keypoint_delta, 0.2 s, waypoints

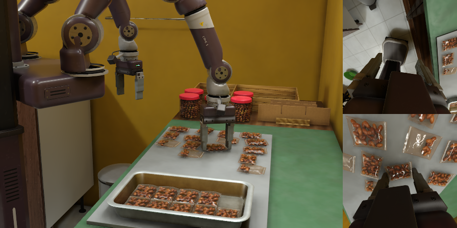R 137 421 1215, -1 100 0, 98 1 18, 65. L -148 329 1506, 0 100 0, 70 0 -71, 94. Base. Camera 1248, 0 26 97, 100 -1 0

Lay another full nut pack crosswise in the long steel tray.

R501485499507500502491501500 L500500500500499500500500500 B500499500
